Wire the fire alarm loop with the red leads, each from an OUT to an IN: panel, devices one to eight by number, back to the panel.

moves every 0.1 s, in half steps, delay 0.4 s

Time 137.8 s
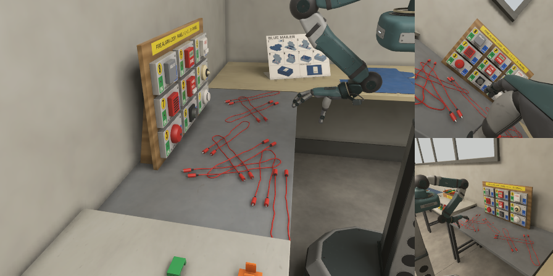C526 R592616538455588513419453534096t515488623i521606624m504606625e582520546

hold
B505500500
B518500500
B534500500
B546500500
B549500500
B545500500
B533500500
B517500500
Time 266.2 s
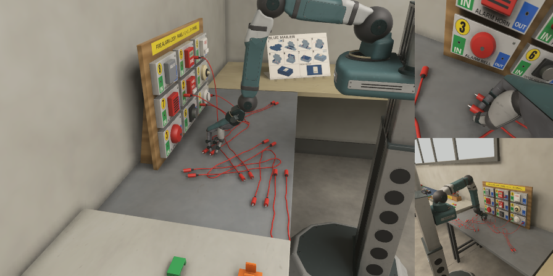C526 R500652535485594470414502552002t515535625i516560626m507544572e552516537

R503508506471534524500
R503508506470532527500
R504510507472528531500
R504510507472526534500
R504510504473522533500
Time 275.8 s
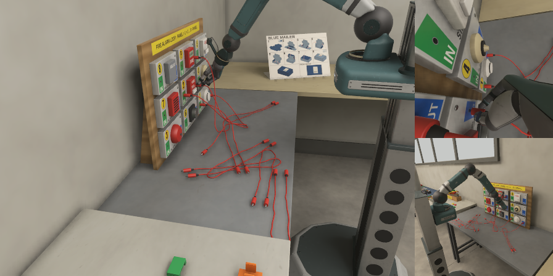C526 R488603605420557482532567567000t514537623i515560626m507545563e573489563

R496504498505506517500
R494504497497514514500
R494500500491514502500
R493498501490508492500
R491496502495498488500
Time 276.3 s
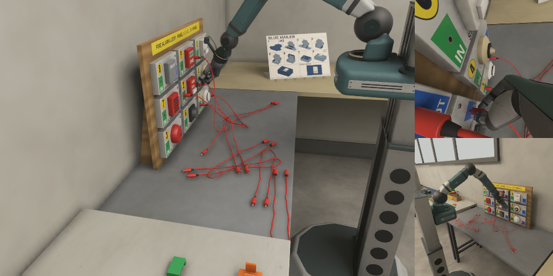C526 R488603606425562477529562573000t515537624i515560626m507545563e573490564

R493496504502490490500
R493498504504492499500
R494502500504498504500
R494502500503500506500
hold
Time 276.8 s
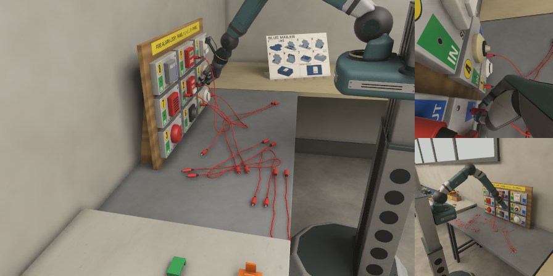C526 R488603605422559481533566567000t515537624i516559626m507545563e573490563

hold
R496500501501500504500
R496500501503500506500
R493500501499500499500
R493498501493502493500
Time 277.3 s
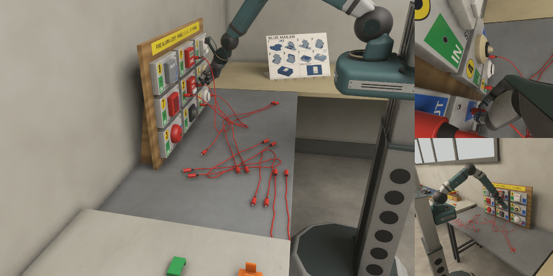C526 R488603605423560479530564570000t515537624i516559626m507545563e573490564

R494498503497502497500
R496500501503500503500
hold
hold
hold
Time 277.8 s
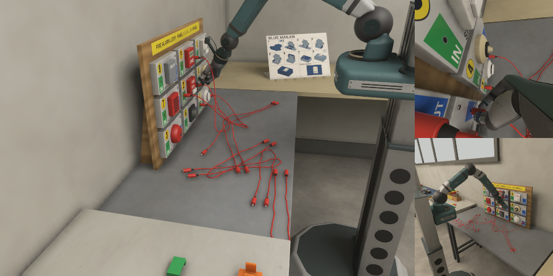C526 R488603605423560479531564570000t515537624i516559626m507545563e573490564

Rt503508498i502490497
R497500500t500502499i500498499
Rt500498500i500502500
R499500499501500501500t500496500i499503500
R506506497503500506500t500494500i499506500m500500501
R514512495505500509500i499504500m500498504
